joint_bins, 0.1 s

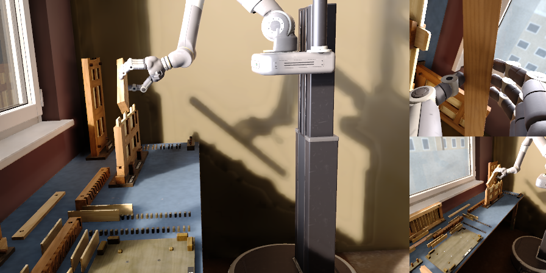R joints 23 40 8 127 -1 -65 -3, 709 -106 410, 94 2 -35, 32 35 88, 44, tips 0 -35 175, 30 33 178, 0 33 178, -30 32 178. Torso joints 982. Base. Camera 423 1704 529, -2 -98 -21, -100 3 -4

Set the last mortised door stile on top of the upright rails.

136 141 133 125 130 109 138 50 128 128 128 128 128 128 128 128 128 128 128 128 128 128 128 128
